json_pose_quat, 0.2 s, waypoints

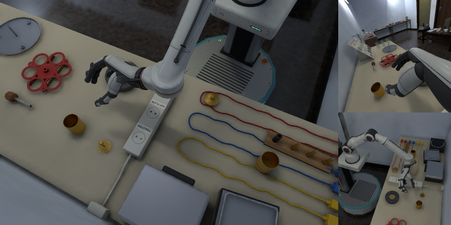R 798 -207 174, 60 -47 -65, -57 -82 7, 70, tips 21 21 177, 34 112 178, 9 112 178, -14 57 94, -31 56 85. Camera 986 249 859, -33 -27 -90, -56 83 -4
{"arm": {"position": [0.798, -0.207, 0.174], "rotation": [0.154, 0.870, -0.257, 0.391], "gripper": 0.070, "thumb": [0.021, 0.021, 0.177], "index": [0.034, 0.112, 0.178], "middle": [0.009, 0.112, 0.178], "ring": [-0.014, 0.057, 0.094], "little": [-0.031, 0.056, 0.085]}}

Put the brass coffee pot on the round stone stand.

{"arm": {"position": [0.833, -0.227, 0.147], "rotation": [0.108, 0.900, -0.216, 0.363], "thumb": [0.022, 0.020, 0.177], "index": [0.033, 0.112, 0.178], "middle": [0.009, 0.113, 0.178], "ring": [-0.015, 0.057, 0.094], "little": [-0.030, 0.056, 0.085]}}
